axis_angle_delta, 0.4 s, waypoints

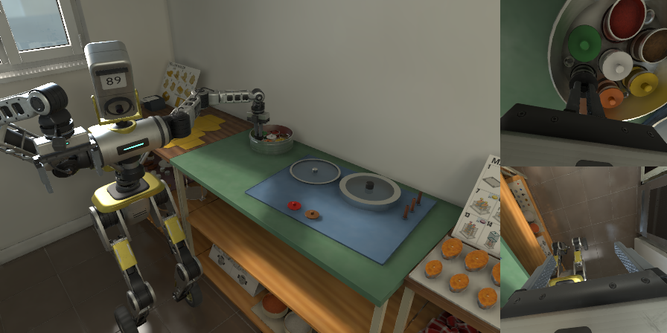R 386 -254 1202, 0 0 -100, 0 -100 0, 110. L -23 708 897, 0 0 -100, 94 34 0, 12. Base. Camera 1252 -377 1641, -68 54 -49, 64 77 -4

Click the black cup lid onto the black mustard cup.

right position: 0.0 0.0 0.0
left position: 0.0 0.0 -2.1; rotation: 1.00 -0.01 0.07 0.1; gripper: 0.7
